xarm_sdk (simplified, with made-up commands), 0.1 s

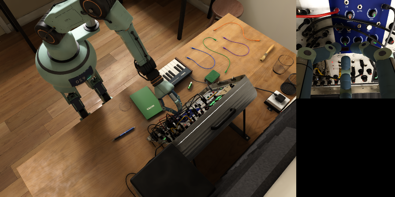R 599 211 170, 86 0 -50, 28 83 48, 19, tips 0 -17 146, 15 9 146, -15 9 146. Base. Camera 880 -187 1099, -39 31 -87, 66 75 -3
arm.set_servo_cartesian([598.7, 211.2, 169.6, 136.0, 45.8, 126.7])
arm.set_gripper_position(112)
arm.move_thumb(0.0, -17.3, 146.5)
arm.move_index(14.9, 9.2, 146.4)
arm.move_middle(-14.8, 8.7, 146.2)
base.move(0.0, 0.0, 0.0)

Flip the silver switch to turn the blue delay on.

arm.set_servo_cartesian([586.5, 213.6, 172.5, 129.2, 36.4, 116.2])
arm.move_thumb(0.0, -17.0, 146.3)
arm.move_index(15.1, 9.0, 146.2)
arm.move_middle(-14.8, 8.9, 146.1)
